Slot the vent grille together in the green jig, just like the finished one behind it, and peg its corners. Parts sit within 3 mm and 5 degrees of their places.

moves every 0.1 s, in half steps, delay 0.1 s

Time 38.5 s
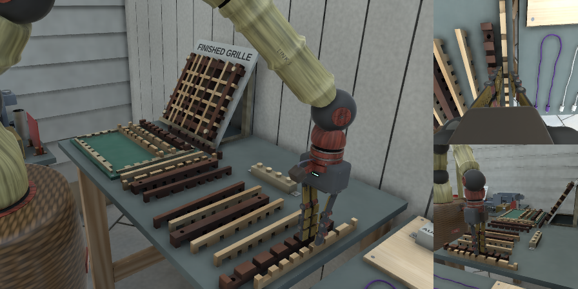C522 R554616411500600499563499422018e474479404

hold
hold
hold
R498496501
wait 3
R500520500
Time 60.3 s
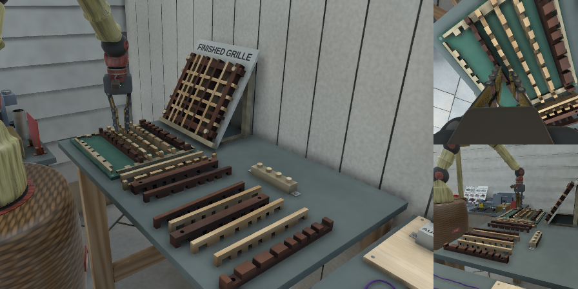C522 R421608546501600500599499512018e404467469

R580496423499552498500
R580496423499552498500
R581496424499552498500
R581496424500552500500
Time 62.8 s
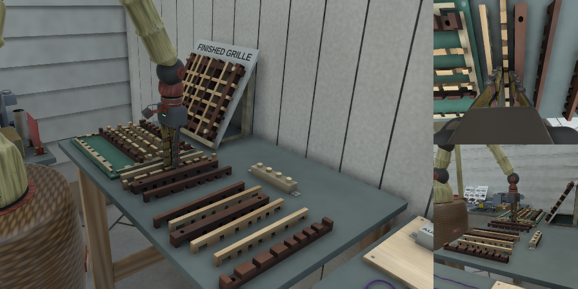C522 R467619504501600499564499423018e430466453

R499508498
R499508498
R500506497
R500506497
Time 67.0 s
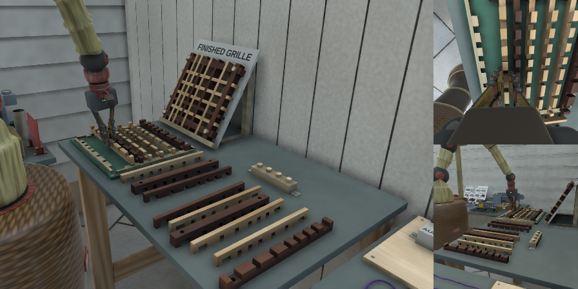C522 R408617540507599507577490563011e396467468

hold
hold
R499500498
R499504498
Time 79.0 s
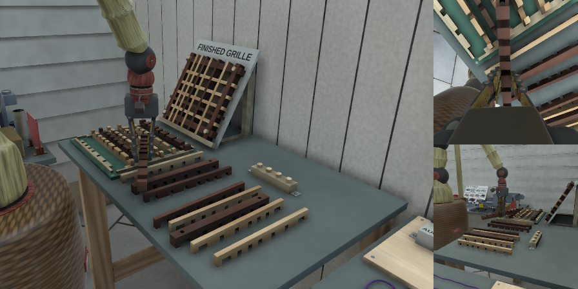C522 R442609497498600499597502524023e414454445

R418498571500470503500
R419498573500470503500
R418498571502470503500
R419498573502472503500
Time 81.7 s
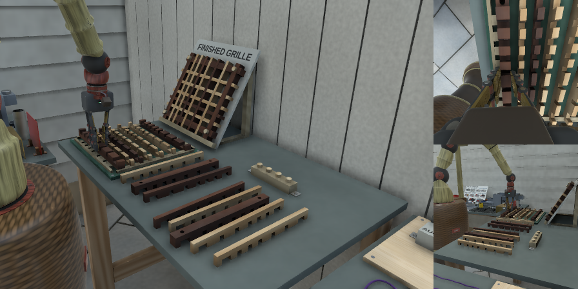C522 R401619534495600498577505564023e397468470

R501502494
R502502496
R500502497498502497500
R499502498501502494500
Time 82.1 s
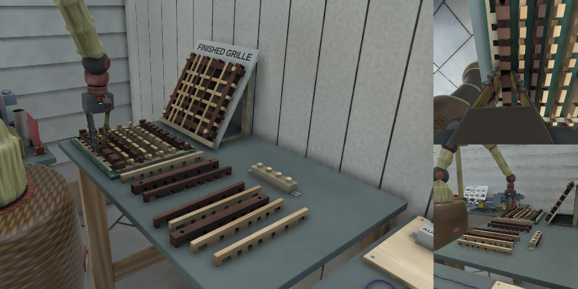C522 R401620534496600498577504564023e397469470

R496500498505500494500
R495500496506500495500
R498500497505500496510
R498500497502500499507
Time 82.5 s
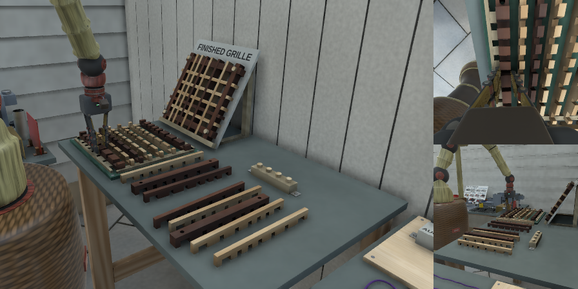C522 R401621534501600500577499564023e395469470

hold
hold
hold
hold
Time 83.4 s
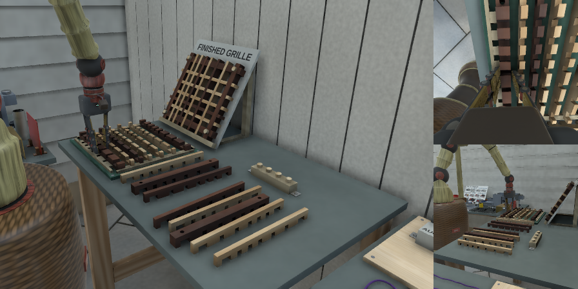C522 R401621534501600500577499564030e395469470

R503466493502502499506
R521446485502514499500
R543438471500530500500
R567450459500546500500
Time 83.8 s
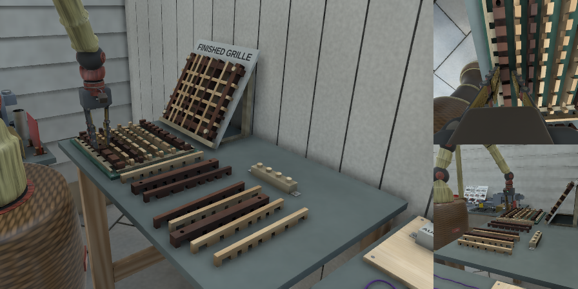C522 R405611531501600501584498555032e397462463

R581470449500556500500
R588486444498560501500
R588492444498560501500
R588496444499560498500
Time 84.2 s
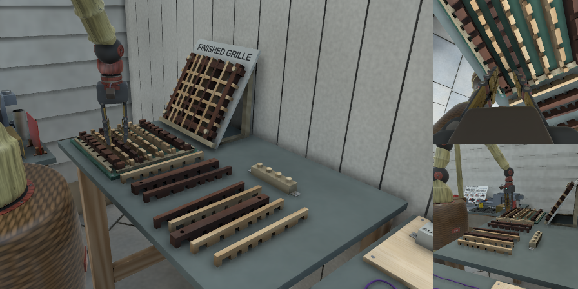C522 R424608520500600501599500515036e405458455

R586496445499560498500
R588496444499560498500
R589496446499560498500
R591498445499560498500
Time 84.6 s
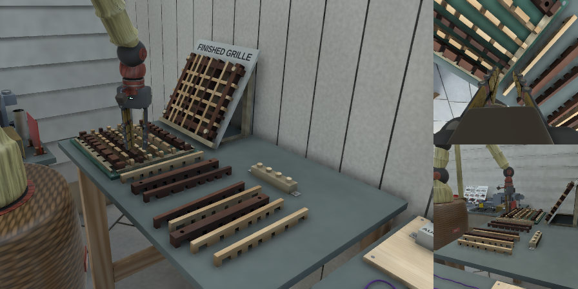C522 R443607509500600500595500470036e414457449

R588502444499560498500
R585508446499560498500
R579514448498556497500
R564522459498542497500
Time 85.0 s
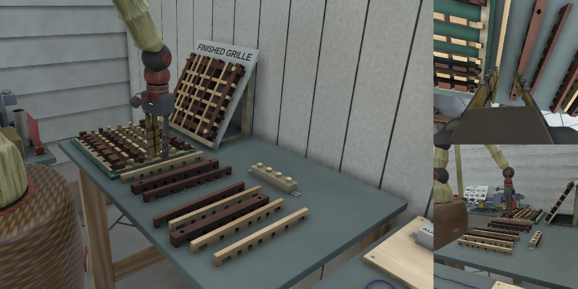C522 R462609497500600500573500432036e424458445

R546528472499528498500
R524528482499514498500
R509522491500506497500
R500510497
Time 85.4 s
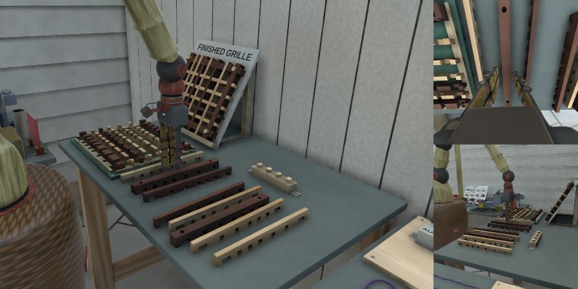C522 R469616494500600499563499423036e429461446

hold
hold
R499510496
R502522496
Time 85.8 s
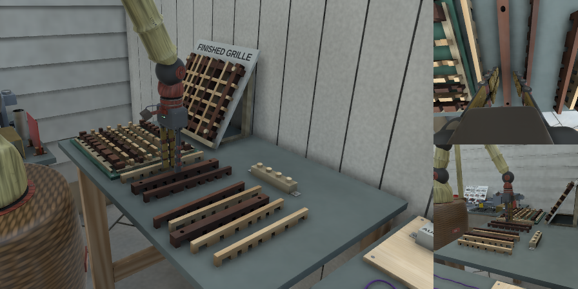C522 R469617494501600500563499422036e430462447

R500522497
R499512498
hold
hold
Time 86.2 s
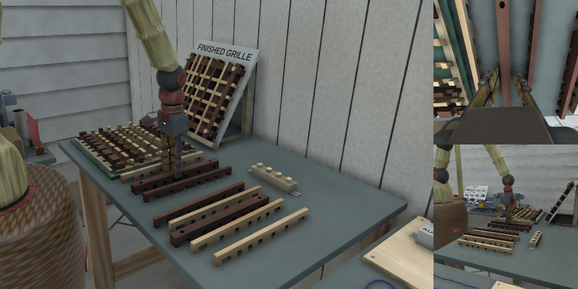C522 R469621493501600499563499423036e431464449

hold
R500496497500500500464
hold
hold
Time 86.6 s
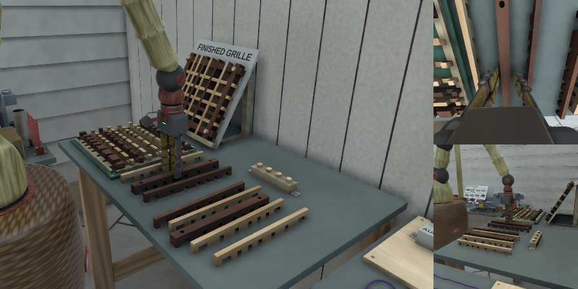C522 R469621493501600499563499423036e431464449

hold
hold
hold
hold
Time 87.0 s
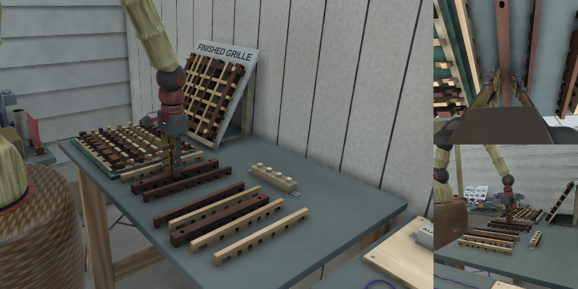C522 R469621493501600499563499423024e431464449

hold
hold
hold
hold
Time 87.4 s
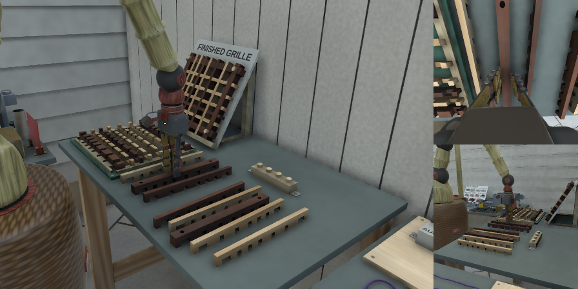C522 R469621493501600499563499423023e431464449

hold
R499480498
R496460501
R481438518
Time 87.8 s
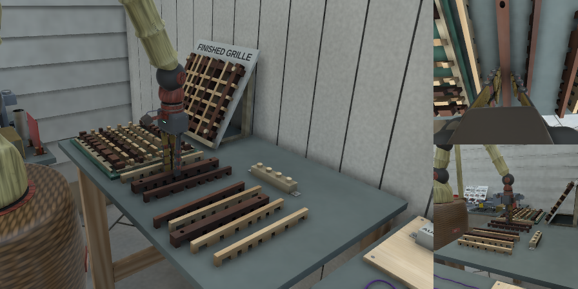C522 R469617494501600500563499423023e430462447

R464432539
R447444563
R436468576
R432486584501500502500
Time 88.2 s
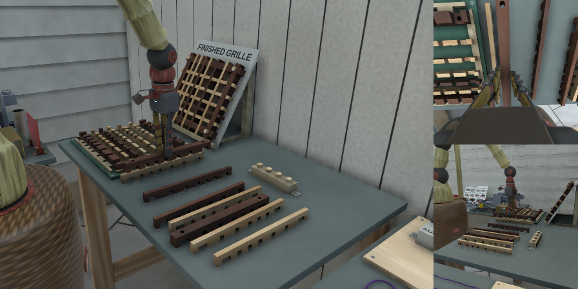C522 R459606506502600499563498423023e421458449

R430492585
R429494583
R429496583504500502500
R430496585
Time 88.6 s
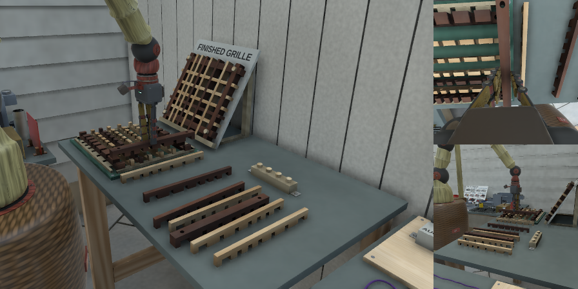C522 R444606525501600500563499422023e414461458

R429496583
R430496585502500503500
R430496585
R430496585
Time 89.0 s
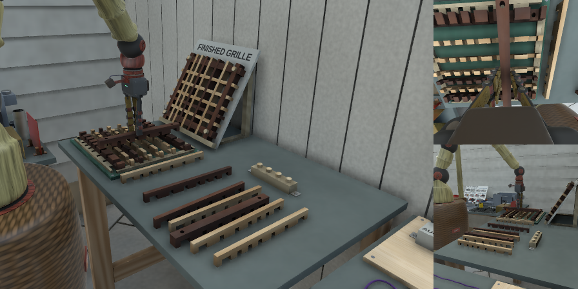C522 R429606543500600500563500423023e408466468

R429496583
R429496583504500502500
R431498582
R432498584
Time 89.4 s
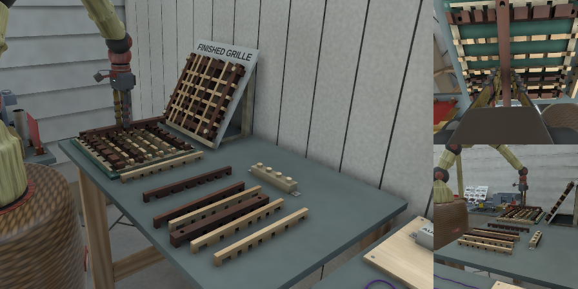C522 R414606562499600501563501422023e401474478

R434500580
R443504568503498500500
R456508552
R473510531
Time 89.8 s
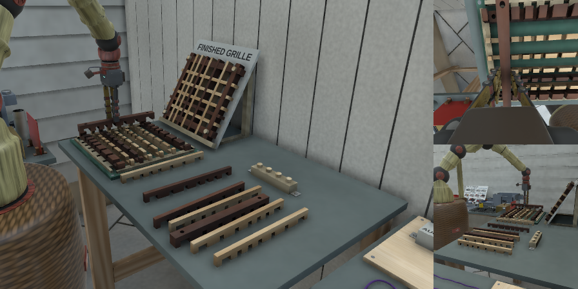C522 R401608578499600501564501423023e395483486

R485510513
R495506504
hold
hold
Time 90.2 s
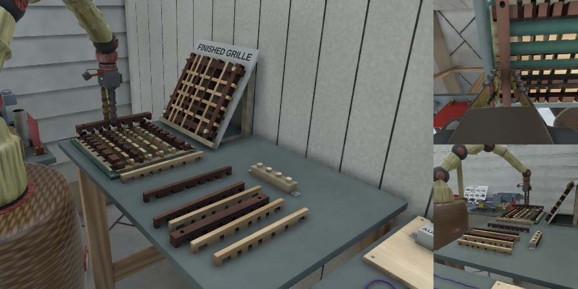C522 R400609580499600502564502423023e394485488

R498496497
hold
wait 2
R499494496
hold
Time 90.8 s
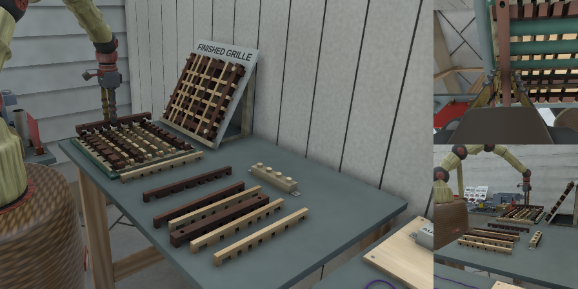C522 R400609580499600502564502423023e394485488

hold
hold
R499498498
R499504498
R498506497
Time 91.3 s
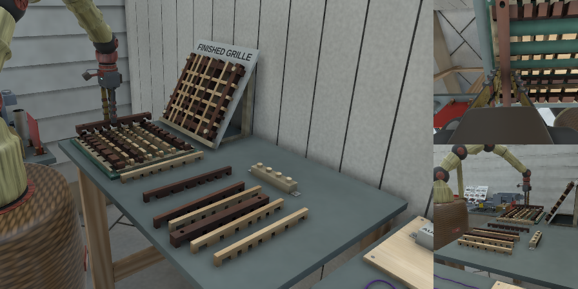C522 R400610580499600502564502423023e394486488

R499508496
R499506496
R499508496
R498508497
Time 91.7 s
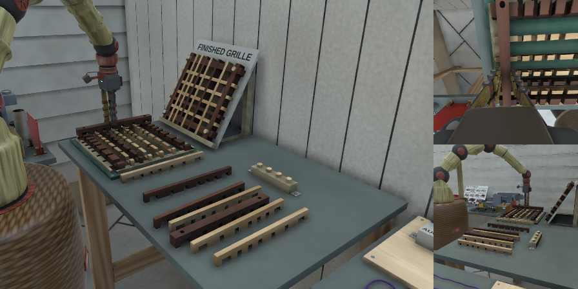C522 R400613580499600502564502423023e394487489

R498508497
R498506497
R499502498
R499500498
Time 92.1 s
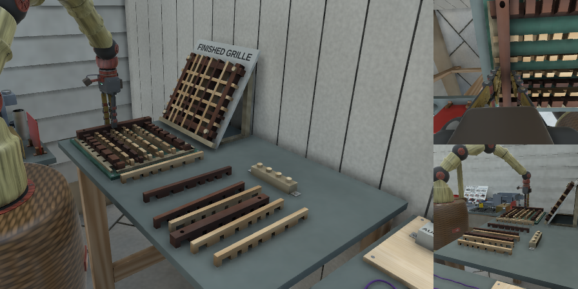C522 R400615580499600502564502423023e394488490

R498502497
R499502496
R499504496
R499502498
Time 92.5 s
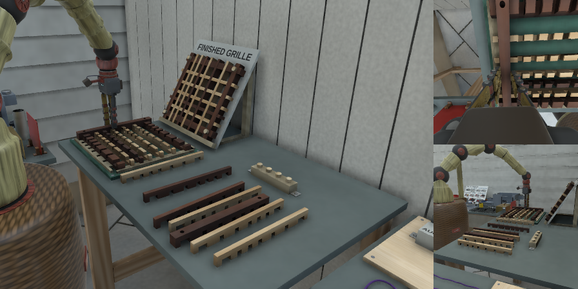C522 R400615580499600502564502423023e394489490

hold
R499500496
hold
R499504496
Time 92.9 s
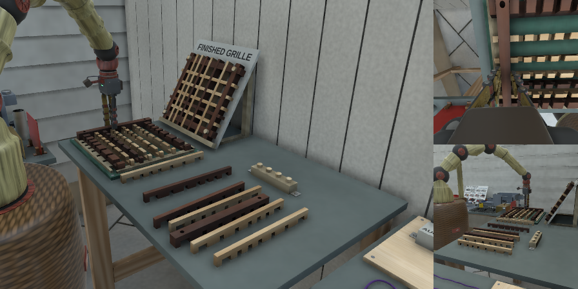C522 R400616580499600502564502423023e394489490

hold
hold
R498502497499500498510
R498498497496500495507
hold
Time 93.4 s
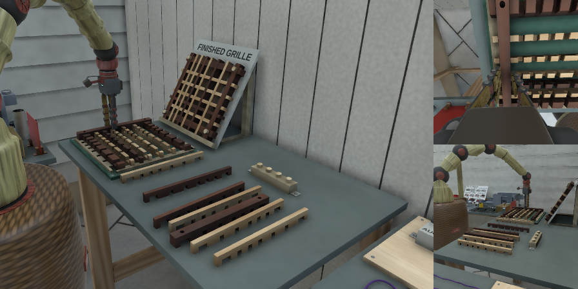C522 R400616580501600500564500423023e394490491

hold
hold
hold
hold
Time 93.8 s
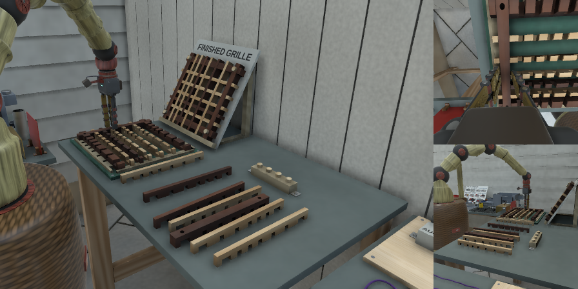C522 R400616580501600500564499423030e394490491

hold
R498486497
R501476494
R512478482
R521490468
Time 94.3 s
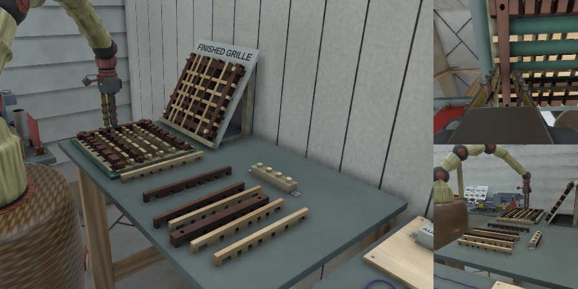C522 R401613578501600500564499423030e394487489

R517504473
R507512490
R499514498
R496506501
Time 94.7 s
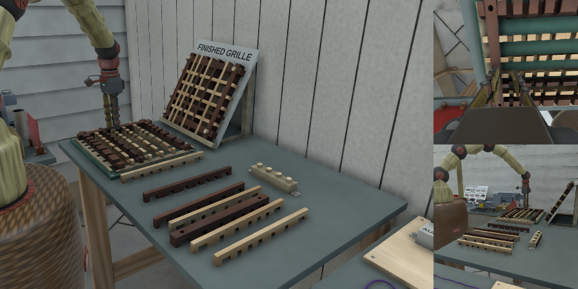C522 R403615575501600500564499423030e395487488

R498502497
R499502496
hold
hold
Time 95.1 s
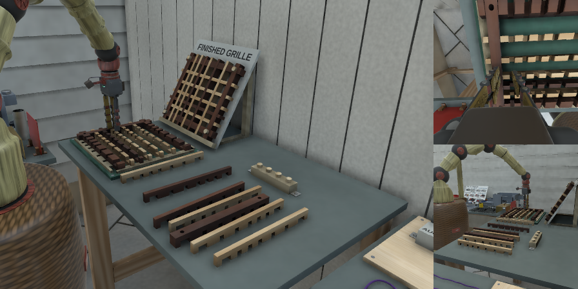C522 R403616576501600500564500423030e396487489

R500488493500500500494
R505472486
R526458464
R546454437
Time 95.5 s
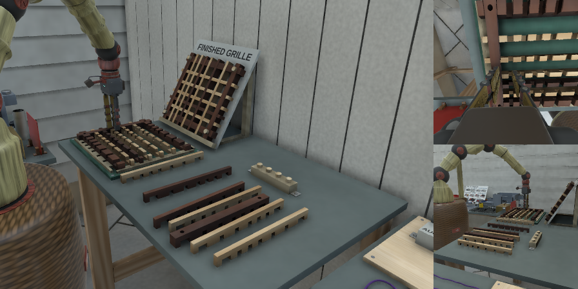C522 R404613574501600500564500423030e397482485

R560466420
R564480414
R567492415497502500500
R565496416
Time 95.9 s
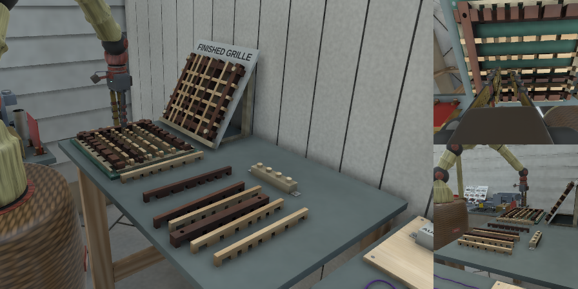C522 R417607557501600501564500423024e403471474

R566498413
R566498413
R566496413
R566496413
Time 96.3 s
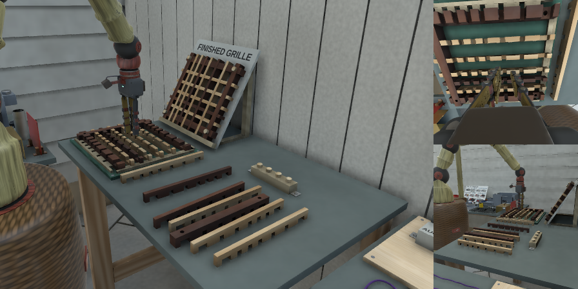C522 R432607539500600500563500423024e410465464

R566498413
R566500413
R565504416
R562512421
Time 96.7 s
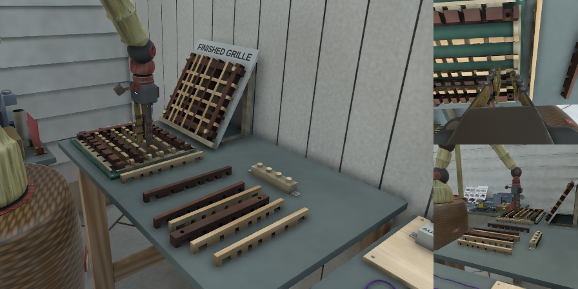C522 R448608519500600501563500423024e417461455

R549524435
R535528453
R517528473
R505522489
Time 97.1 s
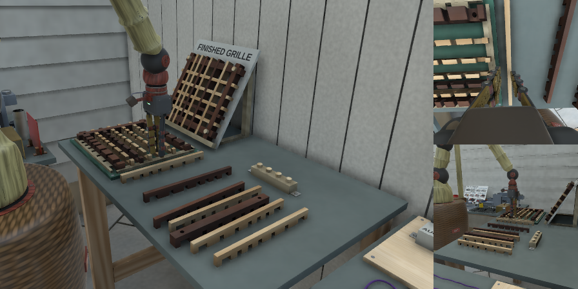C522 R456614509500600500563500423024e423463453

R500510497
hold
hold
R498496497
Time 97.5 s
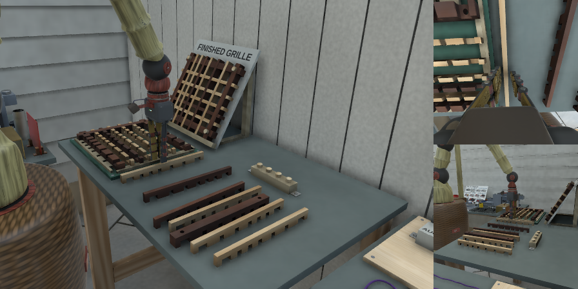C522 R457616508501600500563499423024e423464454

R498498497
R499510498
R499520498
R499520498
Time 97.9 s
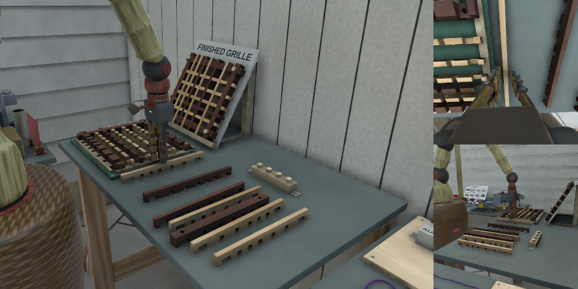C522 R457619508501600500563499423024e424465455

R499510498
R498502497
hold
hold
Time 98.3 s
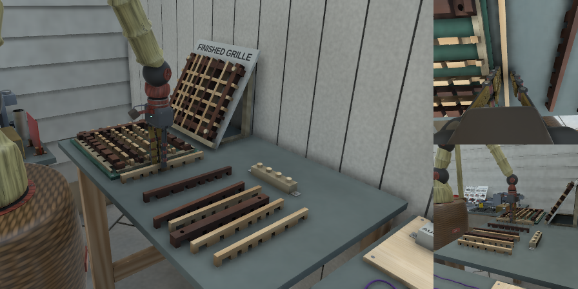C522 R457621508501600500563499423024e424466456

R499496498500500500476
hold
hold
hold
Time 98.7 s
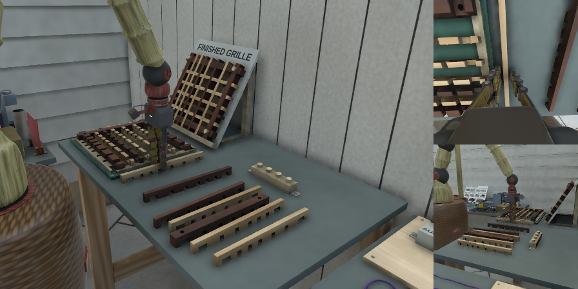C522 R457621508501600500563499423023e424466456

hold
hold
hold
hold
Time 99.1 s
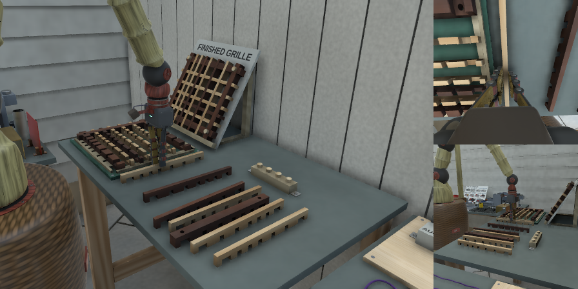C522 R457621508501600500563499423011e424466456

hold
hold
hold
hold
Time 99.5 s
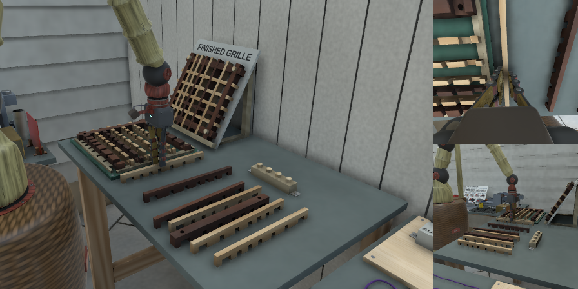C522 R457621508501600500563499423011e425466456

R499480498
R497462500
R485442513
R469432532
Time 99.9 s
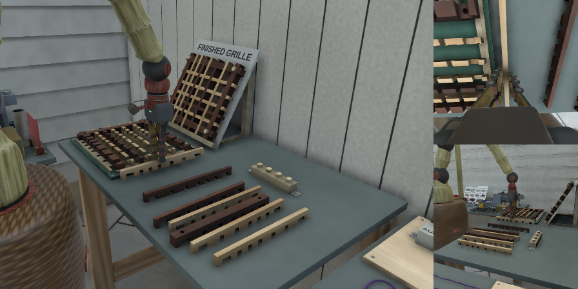C522 R456614509501600500563499423011e422463453

R452442557
R439464573
R434484580
R432490581
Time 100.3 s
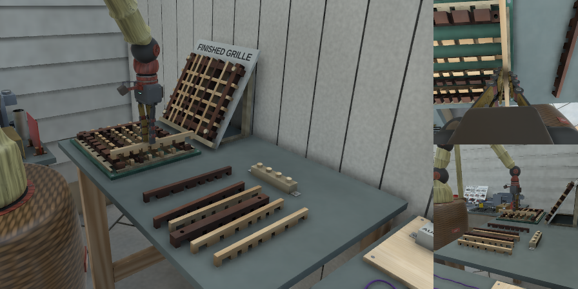C522 R444606524501600499563498422011e414461458

R432494581
R432494581
R433496578
R431496579
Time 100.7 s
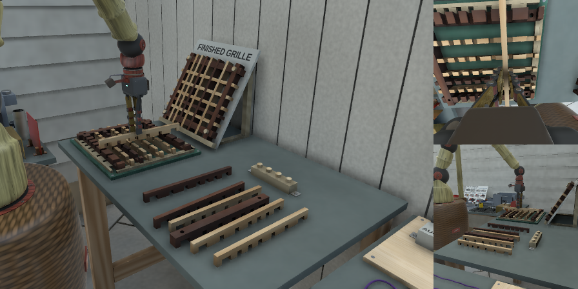C522 R429605542501600499563498422011e408466467

R431498579
R434500580
R436500578
R437500573
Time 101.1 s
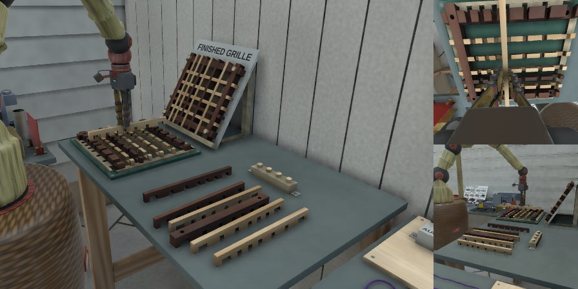C522 R415606560501600499563498422011e401474477

R446502561
R458506548
R474510529
R488512514
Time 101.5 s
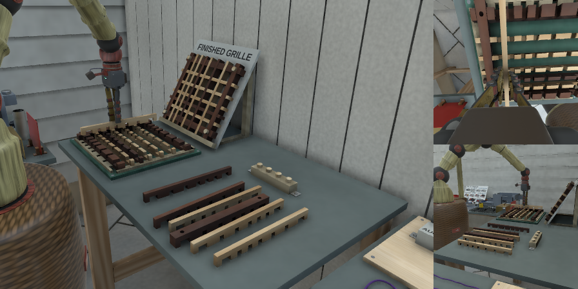C522 R406608571501600499563499422011e397480484

R495506504
hold
hold
hold
